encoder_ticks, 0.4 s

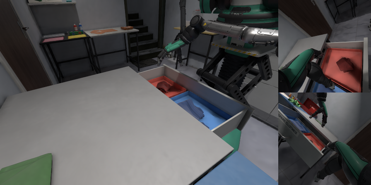R joints 11 112 -84 136 -98 -47 156, 247 -306 153, 39 19 -90, 80 40 44, 96, tips 15 -12 123, 21 105 125, 4 106 125, -13 107 122, -28 104 102. L joints 73 27 -85 116 39 -69 53, 413 -78 216, 1 -1 -100, -78 63 -1, 96, tips 15 12 123, 21 -106 124, 4 -106 126, -12 -107 122, -28 -104 102. Torso joints 246. Base. Camera 811 483 487, -28 -77 -57, -93 37 -5
2178,3325,1094,3592,933,1517,3821,96,15,-12,123,21,105,125,4,106,125,-13,107,122,-28,104,102,2878,2355,1082,3368,2489,1260,2650,96,15,12,123,21,-106,124,4,-106,126,-12,-107,122,-28,-104,102,246,0,0,2048

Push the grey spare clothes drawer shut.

2155,3180,1039,3516,916,1425,3739,96,15,-12,123,21,106,124,4,106,125,-13,106,122,-28,104,102,2867,2533,1096,3495,2444,1286,2692,96,15,12,123,21,-106,124,4,-106,126,-12,-107,122,-28,-104,102,246,0,0,2048
